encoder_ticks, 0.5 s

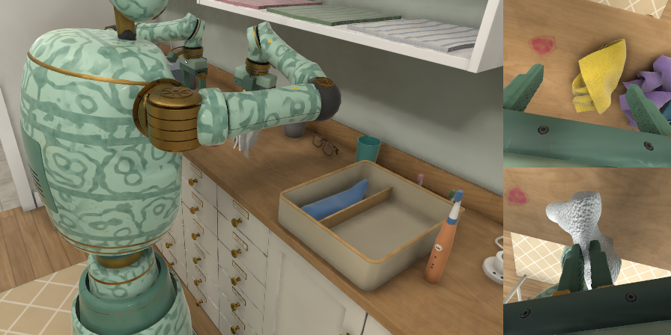R joints 98 15 -75 101 -126 120 21, 429 7 184, -6 12 -99, 41 -90 -14, 9. L joints 93 67 -72 126 139 -126 102, 401 295 162, 0 0 -100, 1 100 0, 100. Torso joints 276. Base. Camera -200 -855 600, 52 70 -49, 81 -58 3
3167,2219,1190,3195,616,3416,2284,9,3107,2816,1232,3477,3635,610,3212,100,276,0,0,2048

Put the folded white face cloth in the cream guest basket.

3180,2285,1186,3251,645,3420,2212,5,3106,2816,1232,3477,3634,610,3211,100,276,0,0,2048
